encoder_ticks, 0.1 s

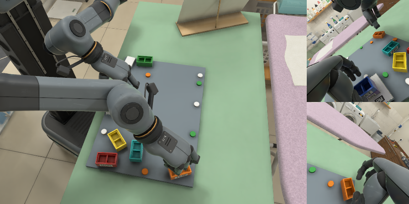R joints 64 52 -79 81 49 -46 59, 723 -202 90, 0 -1 -100, 100 3 0, 15, tips 17 25 108, 26 68 109, 6 44 75, -13 40 66. L joints 36 4 -65 97 -4 -106 90, 477 -98 89, 1 -1 -100, -94 -34 -1, 50, tips 17 -13 124, 27 -80 125, 6 -79 125, -13 -40 63. Torso joints 727. Base. Camera 800 -404 674, -30 46 -83, 86 52 -2
2778,2636,1144,2965,2606,1527,2719,15,17,25,108,26,68,109,6,44,75,-13,40,66,2456,2097,1310,3151,2005,838,3077,50,17,-13,124,27,-80,125,6,-79,125,-13,-40,63,727,0,0,2048

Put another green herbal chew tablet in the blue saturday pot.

2779,2635,1144,2965,2605,1526,2720,15,17,24,108,26,68,109,6,44,75,-13,40,66,2456,2143,1340,3237,2026,820,3006,50,17,-14,124,27,-80,125,6,-79,125,-13,-40,66,727,0,0,2048
